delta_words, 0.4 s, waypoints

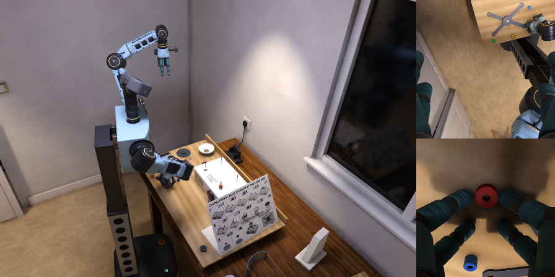R -226 1512 1504, 1 100 0, -79 1 62, 24, tips 18 -21 131, 19 20 131, -19 20 131, -19 -19 131. L -242 834 1791, 0 100 0, 26 0 -97, 112, tips 19 66 131, 19 -66 131, -19 -66 131, -19 66 131. Base. Camera 1607, 2 60 80, 100 -3 0

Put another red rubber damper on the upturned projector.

R down 1 away 1 tipleft 1 close 24t500525489i500465482m500465482r500535482 L right 0 tipaway 0 B500500500
